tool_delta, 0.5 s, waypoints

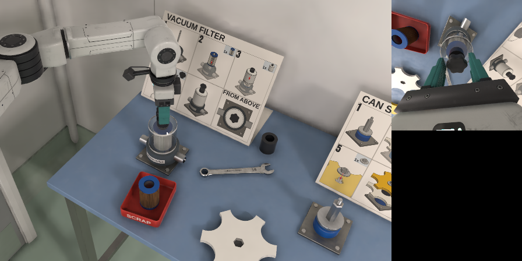R -41 877 863, 1 100 0, -14 0 99, 50. Camera 1065, 4 74 67, 100 -6 0

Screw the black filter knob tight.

R501501500500501378500
